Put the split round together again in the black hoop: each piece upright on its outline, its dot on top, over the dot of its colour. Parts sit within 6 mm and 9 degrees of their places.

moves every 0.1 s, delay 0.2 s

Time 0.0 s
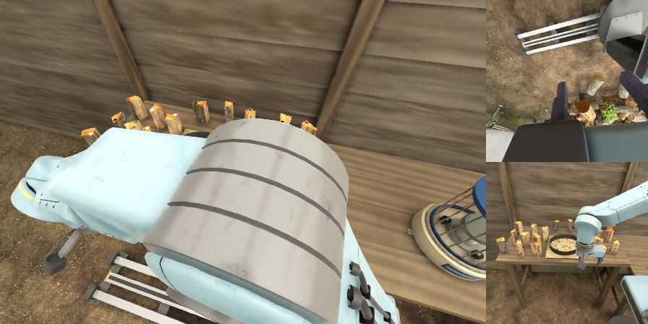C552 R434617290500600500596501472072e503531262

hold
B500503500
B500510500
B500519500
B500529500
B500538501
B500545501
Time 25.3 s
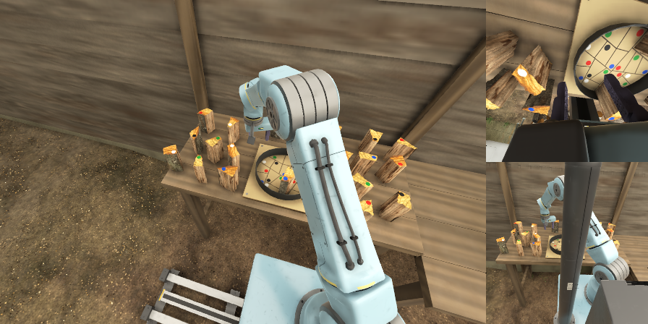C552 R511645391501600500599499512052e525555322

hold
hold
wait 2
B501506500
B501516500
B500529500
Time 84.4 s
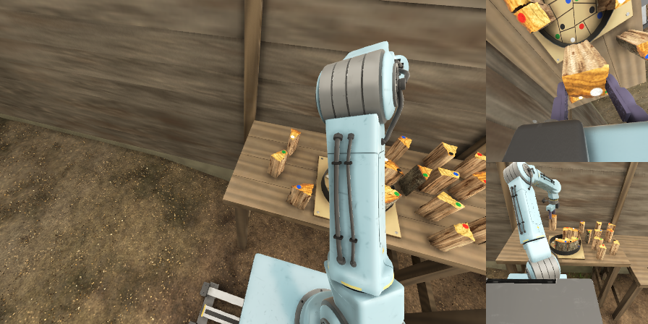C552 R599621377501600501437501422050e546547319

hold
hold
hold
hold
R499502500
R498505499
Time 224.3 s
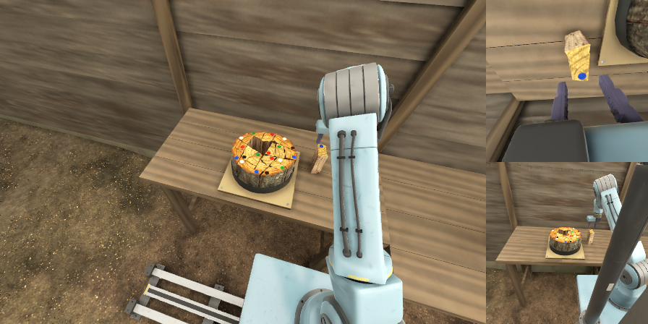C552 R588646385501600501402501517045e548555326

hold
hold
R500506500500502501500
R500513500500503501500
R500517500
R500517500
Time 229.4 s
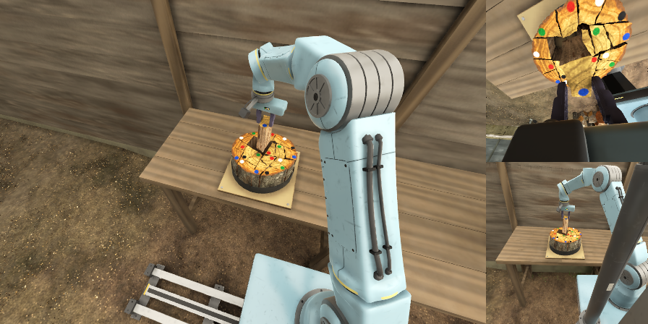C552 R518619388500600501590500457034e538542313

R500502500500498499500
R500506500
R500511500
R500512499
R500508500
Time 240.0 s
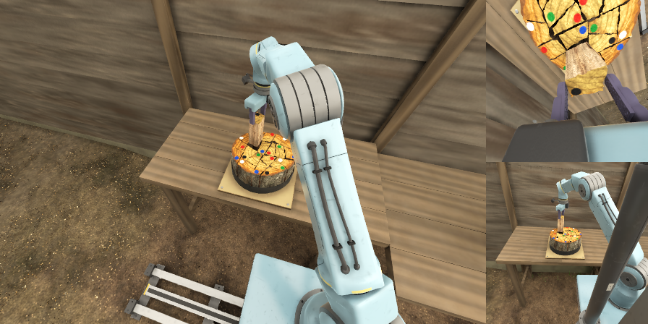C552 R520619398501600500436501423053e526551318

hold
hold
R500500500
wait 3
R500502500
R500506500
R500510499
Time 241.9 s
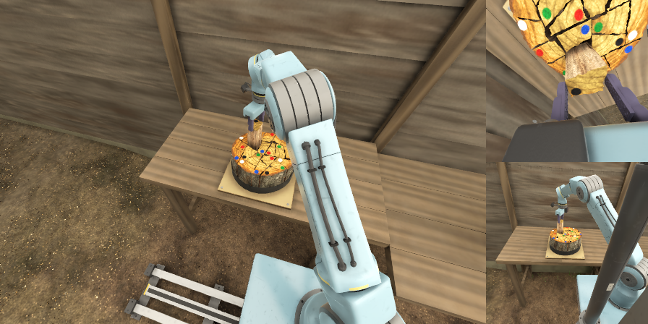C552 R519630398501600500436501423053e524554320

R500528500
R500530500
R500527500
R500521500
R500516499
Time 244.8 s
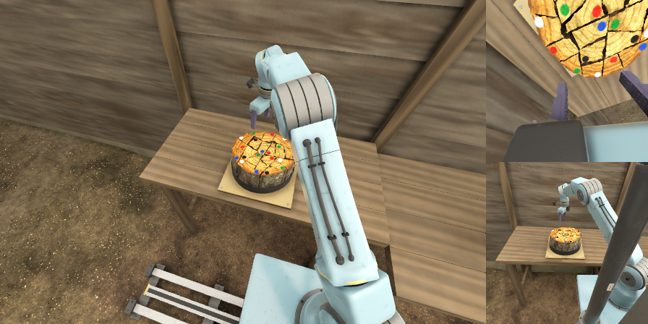C552 R527623407501600500437501423072e530559326

R515484516
R509491510
R504497505
R501500502
hold
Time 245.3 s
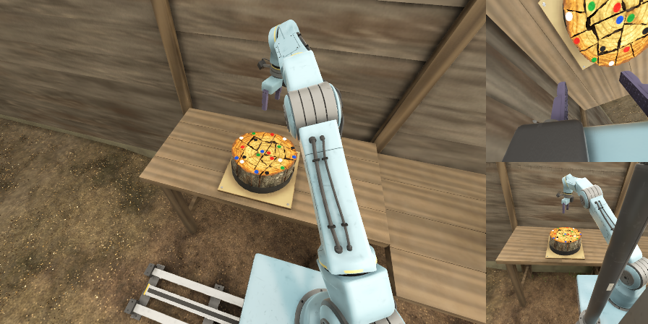C552 R535614414501600500436500423072e536567333

hold
hold
hold
hold
hold
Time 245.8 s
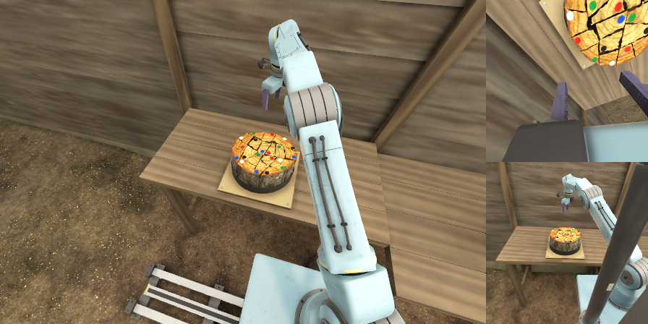C552 R535615415501600500436501423072e536567333

hold
hold
hold
hold
hold
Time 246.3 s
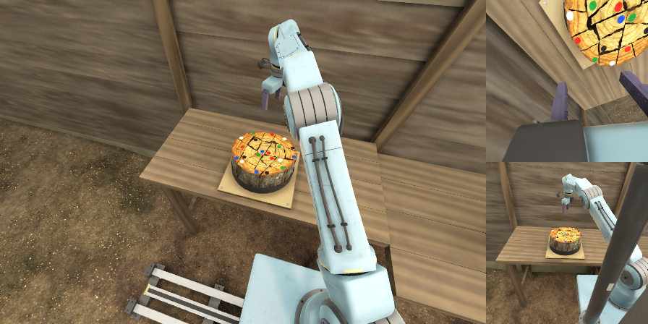C552 R535615415501600500436501423072e536567333

done
